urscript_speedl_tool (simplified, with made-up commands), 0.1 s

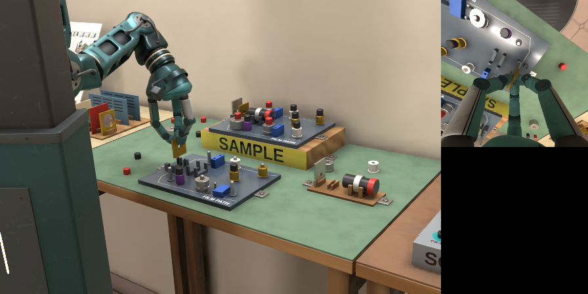R -119 395 1146, 6 100 -4, -78 8 62, 1, tips 0 -12 153, 6 4 152, -6 4 152. Base. Camera 480, -2 35 94, 100 6 0

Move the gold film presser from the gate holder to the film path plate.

speedl(in_tool([0.003, 0.003, 0.021, 0.00, 0.00, 0.00]), a=5)
rq_move(255)
set_thumb([0.000, 0.000, 0.000])
set_index([0.000, 0.000, 0.000])
set_middle([0.000, 0.000, 0.000])
set_base([0.000, 0.000, 0.00])
